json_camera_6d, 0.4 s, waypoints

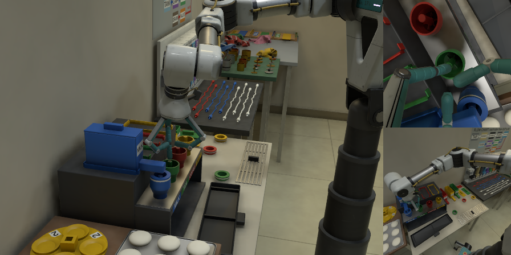R -60 78 1204, -10 80 59, 27 59 -76, 9, tips 0 1 200, 14 8 146, -14 8 146. Base. Camera 742, 3 -93 -37
{"arm": {"position": [-0.060, 0.078, 1.204], "rotation": [0.957, -0.080, 0.278, 0.270, 0.592, -0.760], "gripper": 0.009, "thumb": [0.000, 0.001, 0.200], "index": [0.014, 0.008, 0.146], "middle": [-0.014, 0.008, 0.146]}, "base": [0.000, 0.000, 0.000]}

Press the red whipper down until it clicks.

{"arm": {"position": [-0.059, 0.073, 1.203], "rotation": [0.957, -0.079, 0.278, 0.270, 0.591, -0.760], "gripper": 0.008, "thumb": [0.000, 0.000, 0.199], "index": [0.013, 0.008, 0.146], "middle": [-0.014, 0.008, 0.146]}, "base": [0.000, 0.000, 0.000]}
